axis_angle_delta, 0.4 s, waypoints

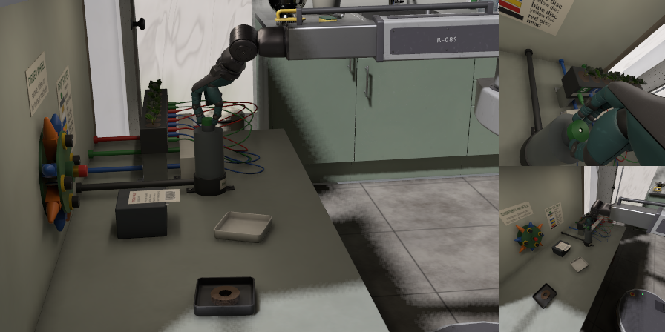R 793 -174 992, 1 0 -100, 69 -72 1, 23, tips 12 27 122, 25 64 123, 7 67 124, -8 28 64, -17 31 56. Camera 906 1580 1486, -12 -94 -33, -99 13 -2

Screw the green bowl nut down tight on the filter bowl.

position: 0.0 0.0 0.0; rotation: -0.03 0.05 1.00 0.9; gripper: 0.8; thumb: 0.8 2.3 -0.8; index: -0.2 -0.8 -0.2; middle: -0.1 -1.4 -0.5; ring: 0.0 0.0 -0.1; little: 0.1 0.0 0.1
